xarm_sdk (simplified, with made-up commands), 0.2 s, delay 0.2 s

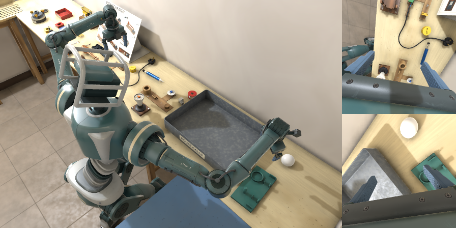R 406 -603 144, 31 8 -95, -58 -77 -25, 110. L 441 325 268, -1 1 -100, 98 -17 -1, 110. Base. Camera -382 -702 1109, 53 43 -74, 60 -80 -3
right.set_servo_cartesian([406.1, -602.5, 143.7, -165.2, -11.0, -39.9])
right.set_gripper_position(850)
left.set_servo_cartesian([441.3, 325.0, 267.8, -179.4, -0.4, 80.0])
left.set_gripper_position(847)
base.move(0.0, 0.0, 0.0)

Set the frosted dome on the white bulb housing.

right.set_servo_cartesian([441.0, -639.8, 102.1, -168.9, -11.0, -44.5])
left.set_servo_cartesian([441.4, 325.2, 267.5, -179.4, -0.4, 80.0])
